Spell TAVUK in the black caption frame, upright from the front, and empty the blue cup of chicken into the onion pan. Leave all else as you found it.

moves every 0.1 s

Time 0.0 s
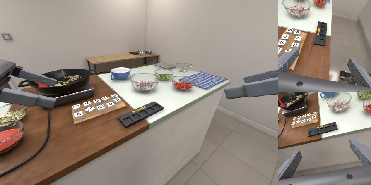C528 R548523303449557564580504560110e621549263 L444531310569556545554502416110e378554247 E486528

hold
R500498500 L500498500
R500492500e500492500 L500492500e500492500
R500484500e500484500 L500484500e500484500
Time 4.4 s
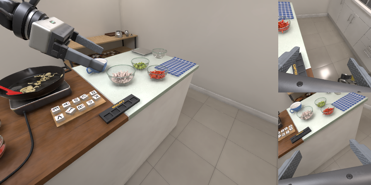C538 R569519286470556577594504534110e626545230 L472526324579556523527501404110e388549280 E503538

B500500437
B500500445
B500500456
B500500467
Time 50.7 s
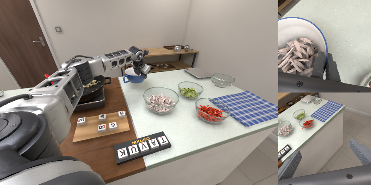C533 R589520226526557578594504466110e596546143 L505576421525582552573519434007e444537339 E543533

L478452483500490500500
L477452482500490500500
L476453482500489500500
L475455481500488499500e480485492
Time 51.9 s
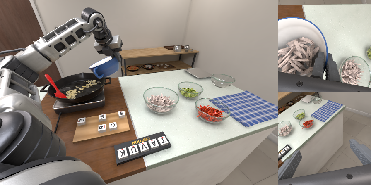C533 R589521226526557578594504466110e596546143 L468543393524581554597481486007e408531322 E543533

L477500485498490488500
L484500490498493492500
L492500495499497496500
hold
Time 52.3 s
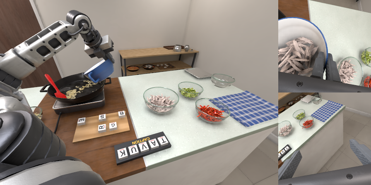C533 R589521226526557578594504466110e596546143 L462543389529579554595469494007e401533314 E543533

hold
hold
hold
hold
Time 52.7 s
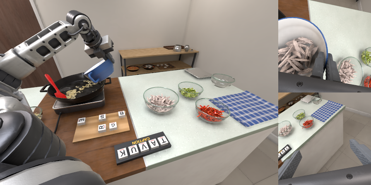C533 R589521226526557578594504466110e596546143 L462543389529579554595470494007e401533314 E543533

L496496500500500496500
L491494500499500491500
L484491500499500485500
L480489501499500480500
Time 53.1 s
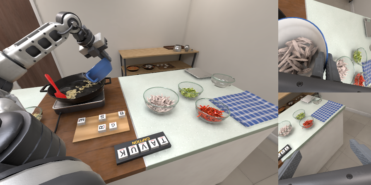C533 R589521226526557578594504466110e595546143 L457541390542574553589454494007e397534310 E543533

L474487502498500476500e486512477
L470488502498500474500
L470489502498500475500
L472492501498500478500
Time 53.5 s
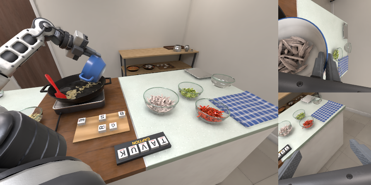C533 R589521226526557578594504466110e596547143 L445537391566555552566425496007e392539301 E543533

L474493501499500481500
L475493501499499483500
L475494501499499483500
L476494501499500482500
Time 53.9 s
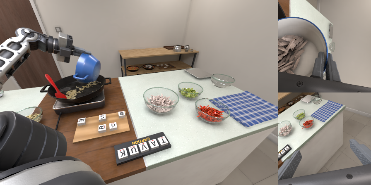C533 R589521226526557578594504466110e595547143 L434534391578536551543410497007e391543297 E543533

L476494502499500482500
L476494502499500483500
L476496501499500483500e503511503
L476496501499500483500
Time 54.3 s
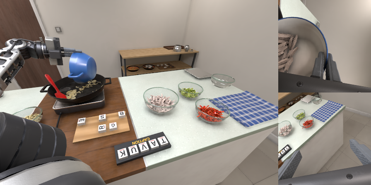C533 R589521226526557578594504466110e595547143 L424532392585515551519402499007e391547297 E543533

L477497502499500482500
L477499502498500482500
L477501501498500482500
L477501501499500483500
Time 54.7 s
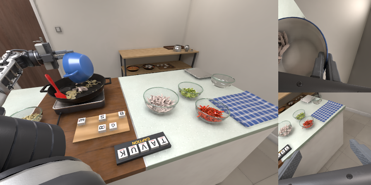C533 R589521226526557578594504466110e595547143 L414532392586494551493400501007e393550299 E543533

L477503501499500483500
L478504502499500483500
L482503502499499485500
L487502501499499489500
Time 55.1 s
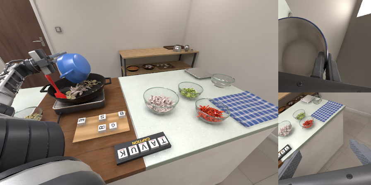C533 R589521226526557578594504466110e596547143 L405534393582475551470405502007e395552302 E543533

L493501500
hold
L500499500
L500500500500500499500
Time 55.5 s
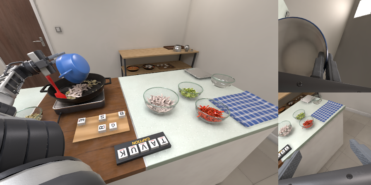C533 R589521226526557578594504466110e595547143 L404534393582474551468405502007e396553302 E543533

hold
hold
hold
hold
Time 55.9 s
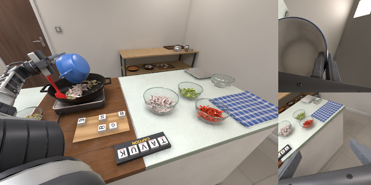C533 R589521226526557578594504466110e595547143 L404534393581473551468405502007e396553302 E543533

hold
L508497499500501505500
L517496499501501511500
L528494498502501519500
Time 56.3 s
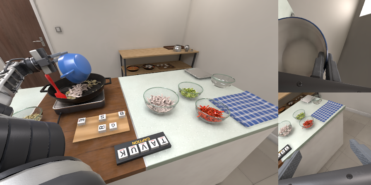C533 R589521226526557578594504466110e595547143 L409534393584482551479402501007e395552301 E543533

L536494497502501526500e492491489
L544496496502500532500e491488490
L549500496503500534500e493487492
L551505496503500536500
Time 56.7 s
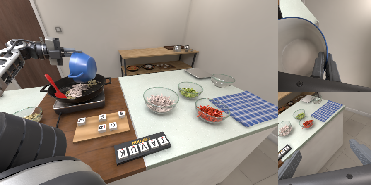C533 R589521226526557578594504466110e596546143 L428533392583522551527404498007e391547297 E543533

L552509496503501536500
L552511496503501536500
L550512496503501536500
L545513496503500536500e513482526
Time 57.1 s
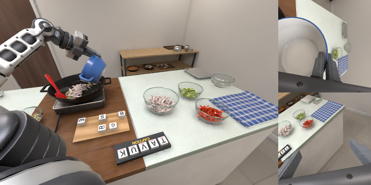C533 R589521226526557578594504466110e596546143 L449538390561561551573432495007e392537300 E543533

L542514498503501537500e520487534
L542512504505504537500
L545510513506509536500
L549506523507515533500
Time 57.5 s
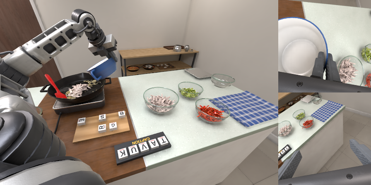C533 R589521226526557578594504466110e596546143 L468543393527581553596479483007e404532317 E543533

L552504532507520530500
L552510536508522525500
L550520536508522519500
L541532532506519512500
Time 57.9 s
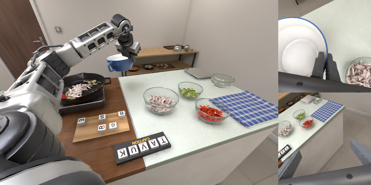C533 R589521226526557578594504466110e595546143 L490549408516582555587514453007e426529334 E543533

L533540527504516506500
L527545523502513503500
L524547521501512501500e520510508
L523548520501511500500
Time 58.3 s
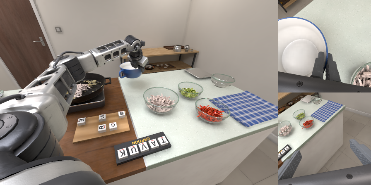C533 R589521226526557578594504466110e595546143 L502569418524582553576518438007e437534338 E543533

L522548519501511500500
L521547518501511500500
L519542518501510500500
L513531513501506500500
